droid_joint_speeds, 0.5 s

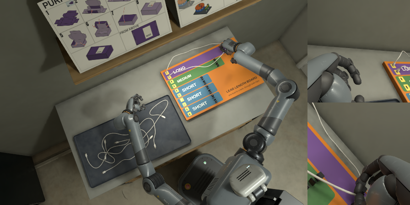R joints 70 107 -102 85 106 -18 2, 512 -691 63, 8 -10 -99, 97 -22 10, 0, tips 17 37 108, 24 49 109, 6 45 63, -14 43 57. L joints 63 15 -30 58 77 -65 30, 693 -87 117, -40 -65 -64, -90 39 17, 9, tips 17 -29 108, 26 -65 109, 6 -44 75, -13 -40 67. Torso joints 588. Base. Camera 325 154 1508, 22 -19 -96, -78 -62 -5

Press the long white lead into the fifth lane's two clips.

[0.24, -0.23, -0.33, -0.06, -1.21, -0.52, 1.81, 1.00, 0.000, 0.000, 0.000, 0.000, 0.000, 0.000, 0.000, 0.000, 0.000, 0.000, 0.000, 0.000, 0.00, 0.00, 0.00, 0.00, 0.00, 0.00, 0.00, 0.90, 0.000, 0.000, 0.000, 0.000, 0.000, 0.000, 0.000, 0.000, 0.000, 0.000, 0.000, 0.000, 0.002, 0.000, 0.000, 0.000]
